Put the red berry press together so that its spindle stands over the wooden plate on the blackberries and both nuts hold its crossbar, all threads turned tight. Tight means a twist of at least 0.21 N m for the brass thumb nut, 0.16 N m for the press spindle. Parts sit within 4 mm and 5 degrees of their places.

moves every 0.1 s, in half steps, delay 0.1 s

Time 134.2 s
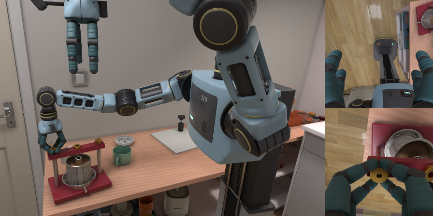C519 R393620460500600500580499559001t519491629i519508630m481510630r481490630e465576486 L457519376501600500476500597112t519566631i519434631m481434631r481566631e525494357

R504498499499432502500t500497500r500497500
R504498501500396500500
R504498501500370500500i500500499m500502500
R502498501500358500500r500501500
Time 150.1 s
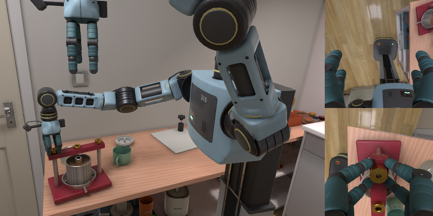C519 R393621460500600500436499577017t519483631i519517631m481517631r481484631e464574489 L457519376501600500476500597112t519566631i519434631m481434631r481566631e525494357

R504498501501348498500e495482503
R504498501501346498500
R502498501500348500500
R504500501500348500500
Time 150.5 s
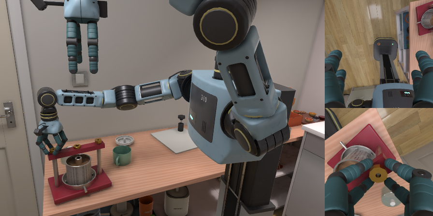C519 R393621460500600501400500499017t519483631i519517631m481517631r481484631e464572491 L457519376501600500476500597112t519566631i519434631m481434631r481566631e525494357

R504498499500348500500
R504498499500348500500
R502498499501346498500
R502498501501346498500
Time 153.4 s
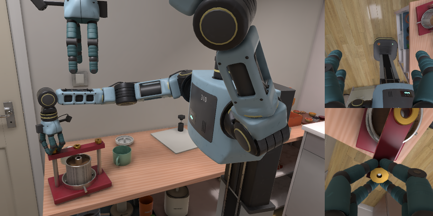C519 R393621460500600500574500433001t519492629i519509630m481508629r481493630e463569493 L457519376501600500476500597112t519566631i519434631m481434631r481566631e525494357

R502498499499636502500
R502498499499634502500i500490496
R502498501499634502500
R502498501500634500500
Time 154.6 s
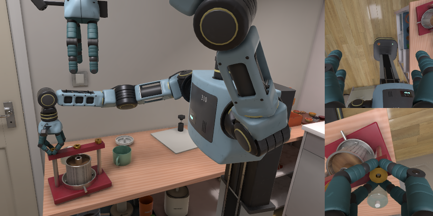C519 R393621460500600501401500489000t519492629i519507630m481507629r481493630e463572491 L457519376500600500476500597112t519566631i519434631m481434631r481566631e525494357

hold
hold
R502498501499502502500t500507497i500488494m500489495r500514493
R502498501499506502500t500513494i500479488m500480489r500523487
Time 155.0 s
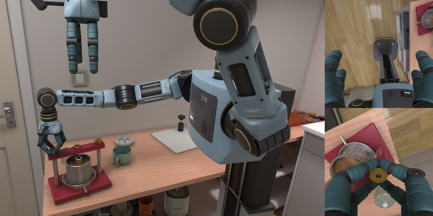C519 R393621460500600500400500496000t519492629i519507630m481507629r481493630e463572490 L457519376500600500476500597112t519566631i519434631m481434631r481566631e525494357

R502498501500516500500t500516492i500474484m500475485r500527483
R504496499500526500500t499516492r500528483
R504496499500546500500i500475484
R504496499499566502500t499513493i500479487m500483489r500520487
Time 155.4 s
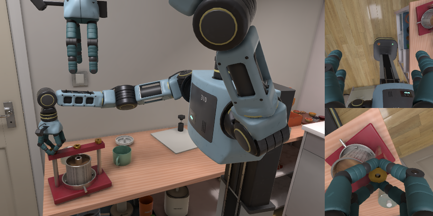C519 R393622460500600500400500506000t520494629i519506629m481503628r481497629e463572490 L457519376501600500476500597112t519566631i519434631m481434631r481566631e525494357

R504496499500588500500t499511495i500480489m500484491r500518489
R504496499500602500500t499510495i500482490m500486492r500516490
R505496497500612500500
R503496497502614501500t499511495i500481489m500484491r500517490
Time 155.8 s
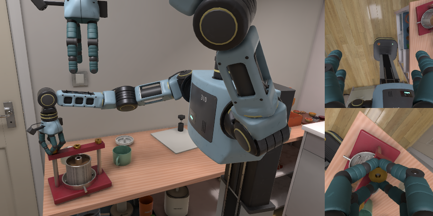C519 R393622460500600500415500553000t520494629i519506629m481503628r481497629e464573490 L457519376501600500476500597112t519566631i519434631m481434631r481566631e525494357

R503496497502616501500t499513493i500478487m500482489r500520487
R503496497502614501500t499516492i500476485m500479486r500522485
R503496497500604500500t499517491i500475484m500477485r500522485e500498492
R502496499499590502500r500522485
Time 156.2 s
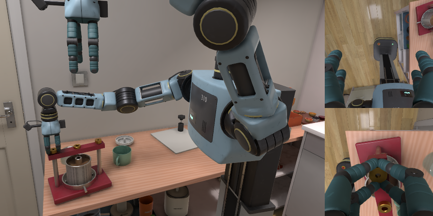C519 R394621460500600500466500594000t520493629i519505629m481506629r481499628e464575489 L457519376500600500476500597112t519566631i519434631m481434631r481566631e525494357

R501496498500570500500m500474483
R501496498502550501500
R501498496500532500500m500471482
Rm500470481r500518488
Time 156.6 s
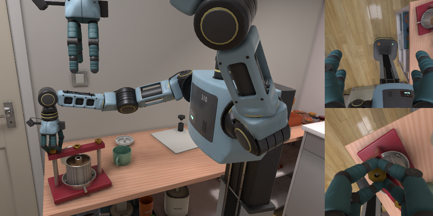C519 R394621460500600500503500600000t520495629i519503629m481510631r481503626e464575489 L457519377500600500476500597112t519566631i519434631m481434631r481566631e525494357

R502500494500506500500i500477484
hold
Rm500468480
hold
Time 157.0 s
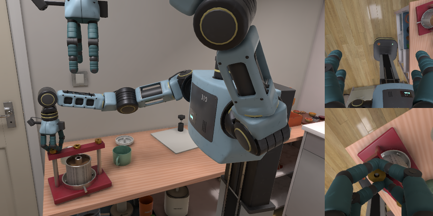C519 R394621461500600500507500600000t520497628i519502629m481511631r481504626e464575488 L457519377500600500476500597112t519566631i519434631m481434631r481566631e525494357

R502500494499502502500
R502500494499506502500
R502500494499522502500
R502500494500544500500
R500500492500550500500t498498504i500502503m500494500r500492506
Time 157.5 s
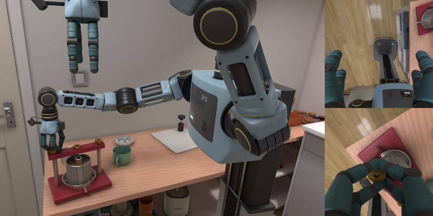C519 R394621461500600500511500599000t520497628i519502628m481511631r481504626e464575488 L457519377500600500476500597112t519566631i519434631m481434631r481566631e525494357

R500500492500536500500t498499503
Rt498502502
Rt499503498i500498499m500490496r500493503
Rt499512494i500485492m500476489r500504498
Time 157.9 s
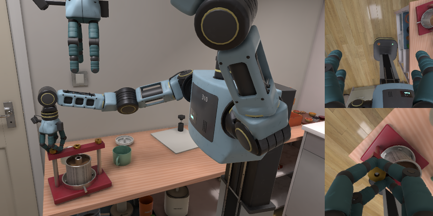C519 R394621460500600500532500595000t520492632i519503631m481515634r481506626e464575487 L457519377500600500476500597112t519566631i519434631m481434631r481566631e525494357

Rt499520489i500476484m500466481r500513491
Rt499523487i500471479m500461476r500517487
R501504496499504502500
R501504496499512502500i500471480
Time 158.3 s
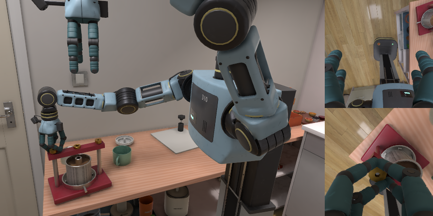C519 R394621460500600500533500594000t520495630i519502630m481514633r481507625e464575487 L457519376500600500476500597112t519566631i519434631m481434631r481566631e525494357

R501502496500532500500
R501504496500548500500
R500502494500544500500
Rr500516488
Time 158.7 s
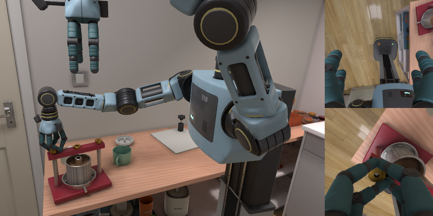C519 R394621461500600500549499587000t520494631i519502630m481514633r481508625e464576487 L457519377500600500476500597112t519566631i519434631m481434631r481566631e525494357

hold
Rr500518488
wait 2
Rt499518489i500474482m500464479r500514490
Rt499506495i500490492m500479489r500498499
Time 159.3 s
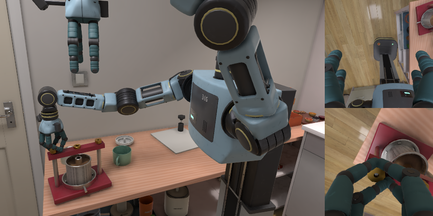C519 R394621461500600500556499583000t520494631i519503631m481515634r481508625e464576487 L457519377500600500476500597112t519566631i519434631m481434631r481566631e525494357

Rt499492500i500509499m500498496r500479505
Rt499487501i500517501m500505498r500473506
Rr500470507
Rt499490501r500465509
Ri500505500r500461510
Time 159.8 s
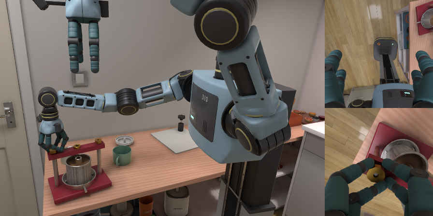C519 R394621461501600500556499583016t519483631i519515631m481519632r481506622e465576487 L457519377500600500476500597112t519566631i519434631m481434631r481566631e525494357

Rt500499500r500460509
Rr500481504
Rt500501500r500503500
Rr500512499
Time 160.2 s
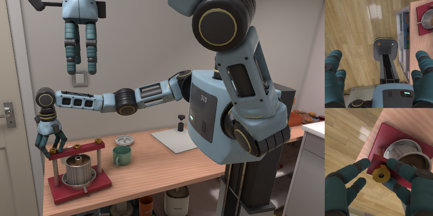C519 R393621459500600500556499583025t519480631i519520631m481520631r481467632e464575486 L456520375501600500476500597112t519566631i519434631m481434631r481566631e525494357

R508498502r500512499
hold
hold
hold
